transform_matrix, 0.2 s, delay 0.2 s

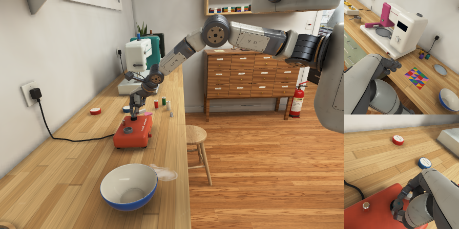R 373 -700 91, 31 -6 -95, -18 -98 0, 8, tips 16 30 123, 16 61 125, 7 44 67, -10 41 60, -21 40 55. L 445 79 376, 21 -79 -57, -97 -26 1, 96, tips 15 12 123, 21 -106 124, 4 -106 125, -13 -107 122, -28 -104 102. Camera 788 16 445, -61 -68 -42, -73 68 -4
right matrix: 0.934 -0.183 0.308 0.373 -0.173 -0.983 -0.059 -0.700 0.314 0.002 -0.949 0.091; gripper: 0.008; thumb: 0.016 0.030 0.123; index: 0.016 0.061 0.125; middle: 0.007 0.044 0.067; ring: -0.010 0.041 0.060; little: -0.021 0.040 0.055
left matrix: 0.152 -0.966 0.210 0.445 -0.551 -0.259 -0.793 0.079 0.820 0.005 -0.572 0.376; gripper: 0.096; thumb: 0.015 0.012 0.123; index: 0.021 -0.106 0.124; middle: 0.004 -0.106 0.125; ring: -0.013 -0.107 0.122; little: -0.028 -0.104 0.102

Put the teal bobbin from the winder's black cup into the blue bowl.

right matrix: 0.945 -0.170 0.280 0.393 -0.139 -0.982 -0.126 -0.670 0.296 0.080 -0.952 0.127; gripper: 0.000; thumb: 0.015 0.034 0.123; index: 0.016 0.057 0.124; middle: 0.006 0.044 0.067; ring: -0.010 0.042 0.060
left matrix: 0.152 -0.966 0.210 0.445 -0.551 -0.259 -0.793 0.079 0.821 0.005 -0.572 0.376
